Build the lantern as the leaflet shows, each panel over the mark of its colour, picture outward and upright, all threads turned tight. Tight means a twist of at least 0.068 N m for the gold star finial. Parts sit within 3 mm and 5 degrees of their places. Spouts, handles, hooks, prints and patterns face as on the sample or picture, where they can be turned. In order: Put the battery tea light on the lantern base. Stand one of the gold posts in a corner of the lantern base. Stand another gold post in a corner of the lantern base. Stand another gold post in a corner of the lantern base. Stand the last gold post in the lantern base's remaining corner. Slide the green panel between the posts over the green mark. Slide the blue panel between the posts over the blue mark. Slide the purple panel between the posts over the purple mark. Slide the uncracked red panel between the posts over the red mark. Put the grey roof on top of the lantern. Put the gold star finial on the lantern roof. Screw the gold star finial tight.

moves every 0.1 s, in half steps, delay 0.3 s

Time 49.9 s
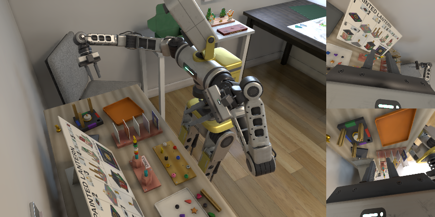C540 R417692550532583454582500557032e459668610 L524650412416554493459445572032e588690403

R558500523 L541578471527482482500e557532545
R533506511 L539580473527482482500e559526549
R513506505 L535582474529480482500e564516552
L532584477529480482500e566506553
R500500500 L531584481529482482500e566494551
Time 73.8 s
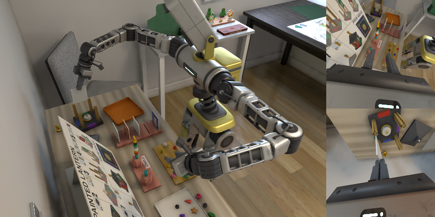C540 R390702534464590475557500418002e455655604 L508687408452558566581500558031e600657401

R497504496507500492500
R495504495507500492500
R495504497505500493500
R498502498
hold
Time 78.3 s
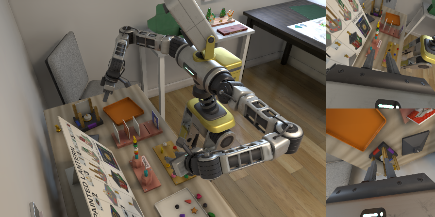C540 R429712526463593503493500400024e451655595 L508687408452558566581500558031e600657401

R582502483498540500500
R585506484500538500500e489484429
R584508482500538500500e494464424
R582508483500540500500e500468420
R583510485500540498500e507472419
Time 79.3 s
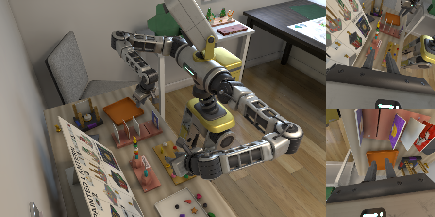C540 R475715517474593527428500431024e448647555 L508687408452558566581500558031e600657401

R531518493500524498500
R516514497500514498500
R506512499500508500500
R502510500
R500506500
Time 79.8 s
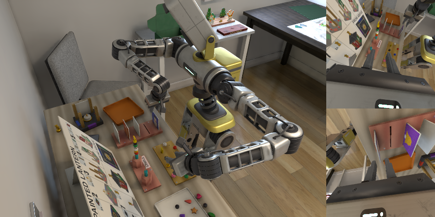C540 R489721513483593534411500454024e450652545 L508687408452558566581500558031e600657401

hold
hold
R500508500
R500518498
R499526496
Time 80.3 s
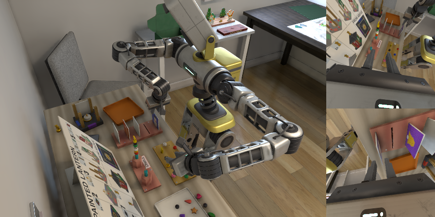C540 R490723513483593534410500456024e450653544 L508687408452558566581500558031e600657401

R500530498
R500524500
R500514500498500498500
R500506500
R500502500
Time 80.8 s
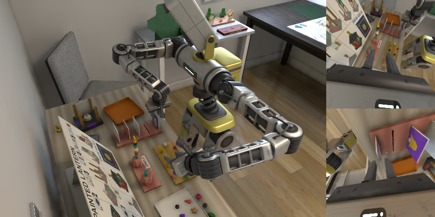C540 R490729513483592534410500456024e450657543 L508687408452558566581500558031e600657401

hold
R500500500500500500476
hold
hold
hold
hold
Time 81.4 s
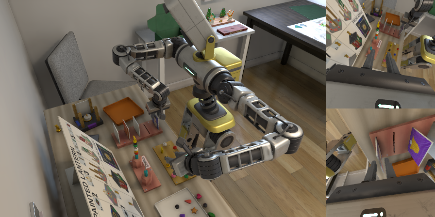C540 R490730513484593533410500456010e450658544 L508687408452558566581500558031e600657401

hold
R500494500
R498484500
R490468500
R480452500500498502500
R460440502500498502500
R440432505500496500500
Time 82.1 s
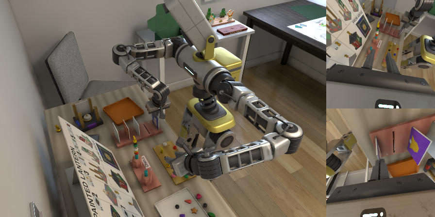C540 R489728513484593533410500456002e450655545 L508687408452558566581500558031e600657401

R423434504500496500500
R413440506502496500500e500448559
R405446506502496502500e506442556
R399452505500496502500e504464550
R395462508500496500500
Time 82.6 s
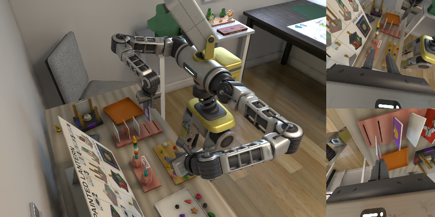C540 R474711514483593533412500453002e449644559 L508687408452558566581500558031e600657401

R395468508500494500500
R393472508500494502500
R393478506500496502500
R391482507500496502500
R391486507500494502500
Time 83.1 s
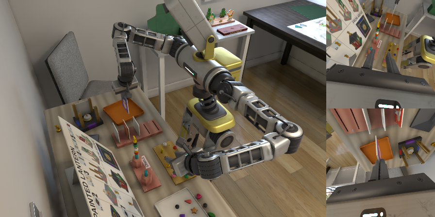C540 R446699516482593532414500450002e449639570 L508687408452558566581500558031e600657401

R391490507500494500500
R391494505500494500500
R391500505500494502500
R396502503
R413504502500496502500
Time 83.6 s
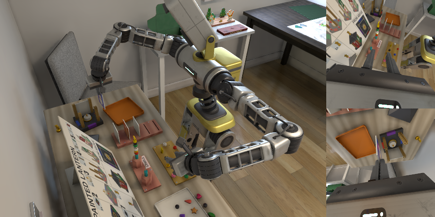C540 R416695518481593531416501446002e448641569 L508687408452558566581500558031e600657401

R429506501500494502500
R455506501
R475506499
R489508498
R497510496
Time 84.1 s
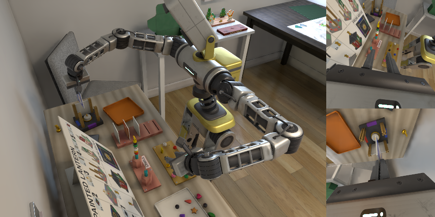C540 R392696520479593531418500443002e448645559 L508687408452558566581500558031e600657401

R502508498
hold
hold
hold
R498502498498500498500
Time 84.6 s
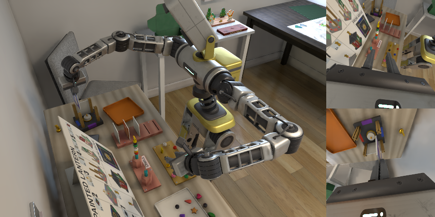C540 R390698520478593531418500443002e448646558 L508687408452558566581500558031e600657401

R494502499495500497500
R491506498493500495500
R487508499491502496500
R488512501493502495500
R492514500495500497500
R496514499
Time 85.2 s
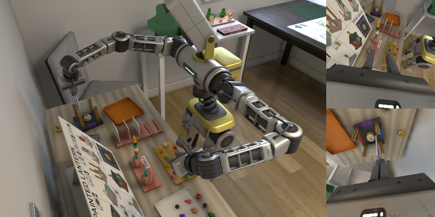C540 R388698520481594527418500443002e448648558 L508687408452558566581500558031e600657401

R500512500
R500508500
R500506500
R496502503500500498500
R495500507500500500500
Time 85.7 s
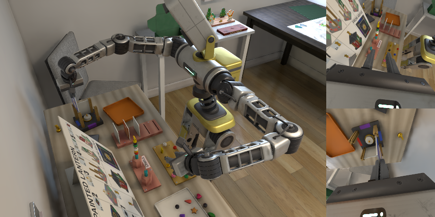C540 R387702520483596524418499443002e448650557 L508687408452558566581500558031e600657401

R498502502503500504500
R504504497507500505500
R505504493509500504500
R503504495507500505500
R502502498
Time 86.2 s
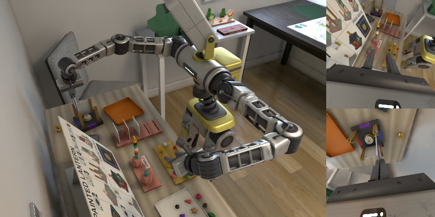C540 R386703520482595525418499443002e448650557 L508687408452558566581500558031e600657401

hold
hold
hold
R500510500
R500524500
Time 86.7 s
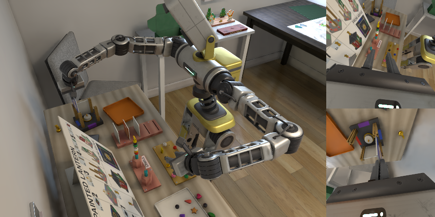C540 R387703519480593529418500443002e448650556 L508687408452558566581500558031e600657401

R502544500
R502558498
R500564498
R500564498
R502556498
R502542498
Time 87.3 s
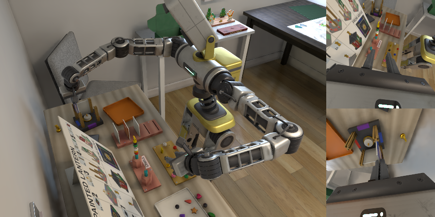C540 R387714519480593529418500443002e447656555 L508687408452558566581500558031e600657401

R502526498
R502514498
hold
R502504498
hold
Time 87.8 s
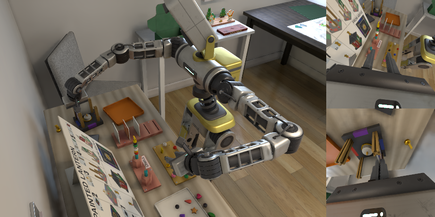C540 R387726519479593530418500443002e447661554 L508687408452558566581500558031e600657401

hold
R500500500500500500500
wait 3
R500500500500500500522
hold
hold
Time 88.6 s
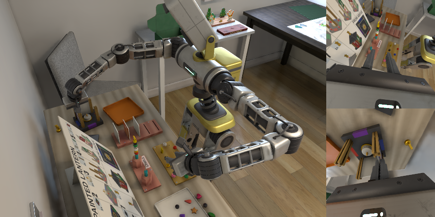C540 R387725519479593530418499443002e447661554 L508687408452558566581500558031e600657401

hold
R500498500
R500494500
R504486499498500498500
R511472496493500495500
R525462493489502494500
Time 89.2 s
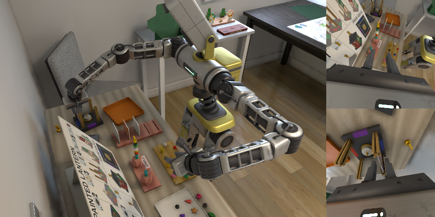C540 R387725519479593530418500443024e447661554 L508687408452558566581500558031e600657401

R543462489483502489500
R560468485476502485500
R574476482470504482500
R584484480467504480500
R587488478467504478500
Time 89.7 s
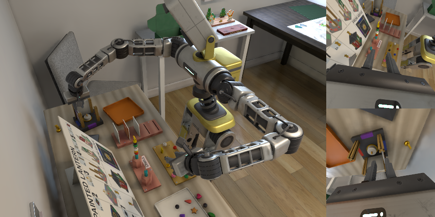C540 R394717517485597520417499444024e446655565 L508687408452558566581500558031e600657401

R589492477467504478500
R589496477467504480500
R589498477467502478500
R587500478467502478500
R587502478467504478500
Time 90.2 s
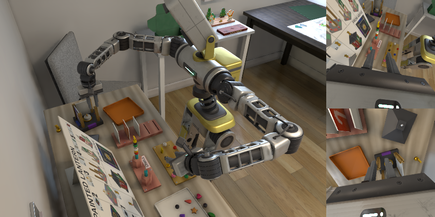C540 R417713511503599489415497448024e447657583 L508687408452558566581500558031e600657401

R587504478467504478500
R587506478465504479500e518522547
R586510480465504481500
R584514480467502480500
R580518481467502478500
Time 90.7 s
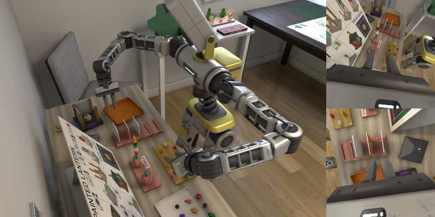C540 R442713505520589459413497451024e452663598 L508687408452558566581500558031e600657401

R570522483467502480500
R554522486472502481500
R537520490476502485500
R521514494484502491500
R509510496491502496500
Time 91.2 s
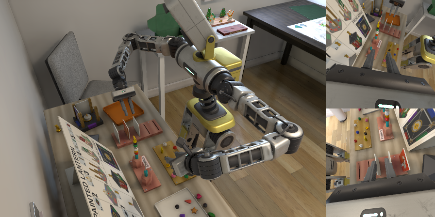C540 R463718500533567434411499454024e457672607 L508687408452558566581500558031e600657401

R502510498
R500510500500500498500
R500506500
R500502500
hold
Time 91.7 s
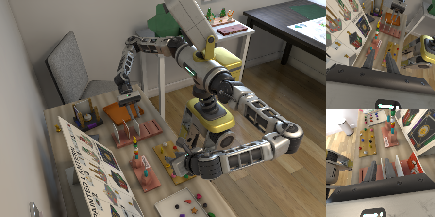C540 R467721498536557426410500456024e459676608 L508687408452558566581500558031e600657401

hold
R500508502
R498518502
R498526502
R500530502500498502500
R500526500
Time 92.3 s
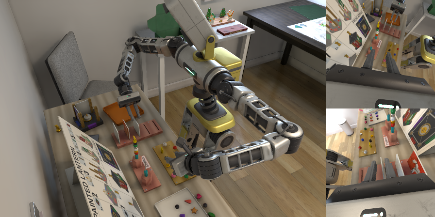C540 R467723498536557426410500456024e459677608 L508687408452558566581500558031e600657401

R500516500500500500500
hold
hold
R498500500500500500476
hold
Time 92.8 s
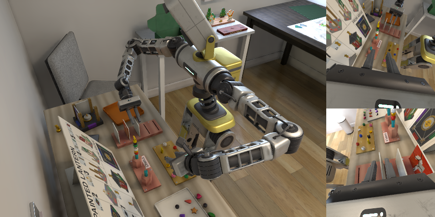C540 R467729499536557427411500455024e459679608 L508687408452558566581500558031e600657401

hold
hold
hold
hold
R500492500
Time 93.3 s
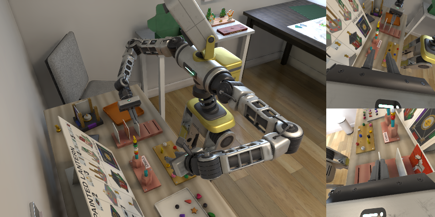C540 R466729499536557427410500455002e459679608 L508687408452558566581500558031e600657401

R500480500500502500500
R498460500500508500500
R496442499500514500500
R489432498500524500500
R484428499500534500500e509456525
R478426503500538500500e511454524
R472426504500538500500e511458522
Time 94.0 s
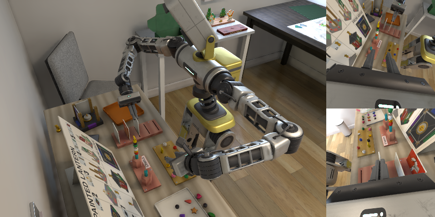C540 R466719499530558424407500463002e460673611 L508687408452558566581500558031e600657401

R465430507500538498500
R459434509500538498500
R450438513500540498500
R444444514500540500500
R436452518500540500500
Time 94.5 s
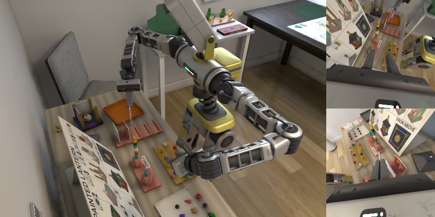C540 R458699500502558418400500497002e463663617 L508687408453558566581500558031e600657401

R430460519500538500500
R425470522500538500500
R423480522500540500500
R423492524500540500500
R423504524498538500500
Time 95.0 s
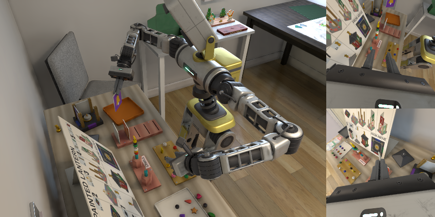C540 R441686505472558423406500534002e465660618 L508687408452558566581500558031e600657401

R427520524498538500500
R435534522500538500500
R451540519502538500500
R466542515500536500500e483506477
R483532508500528500500e486504481
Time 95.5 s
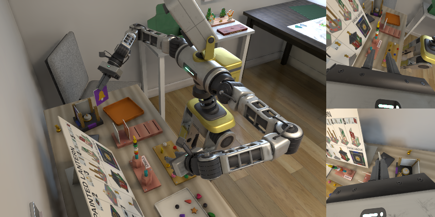C540 R420687511446557438424500566002e462662616 L508687408452558566581500558031e600657401

R493516504500518500500
R498512502
R500512500
hold
R500504500
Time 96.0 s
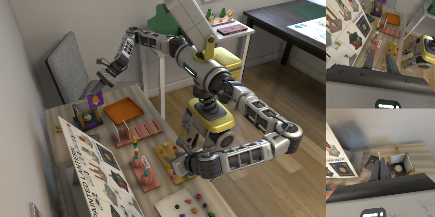C540 R414695514433558454443500582002e459663611 L508687408452558566581500558031e600657401

hold
hold
hold
R490500500498498502500
R478500503497498505500
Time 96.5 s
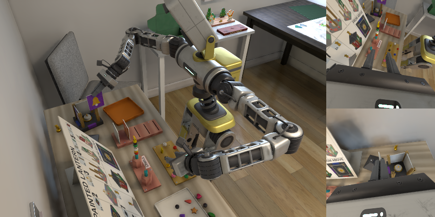C540 R414697514433558454443500582002e459664611 L508687408452558566581500558031e600657401

R462502506495496505500
R450504506493492508500
R454506506495492507500
R468510505497496505500
R484514501498498502500
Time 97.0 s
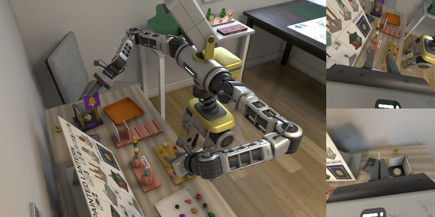C540 R406697515432553449440500580002e460665613 L508687408452558566581500558031e600657401

R496514501
R500510500
R500508500
R502504502
R505502503
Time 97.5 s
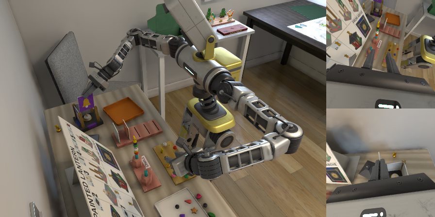C540 R402700516432551447438500579002e461666613 L508687408452558566581500558031e600657401

R500502500503500495500
R495504497507500492500
R495506495507500492500
R497506495505500493500
hold
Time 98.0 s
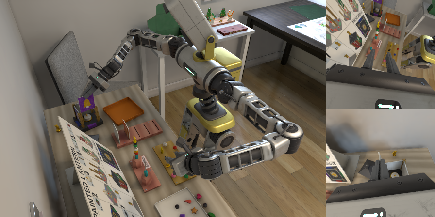C540 R401701516434554448438500579002e460666613 L508687408452558566581500558031e600657401

hold
R500500500
hold
R500502500
R500512500
R500524500
R500540500
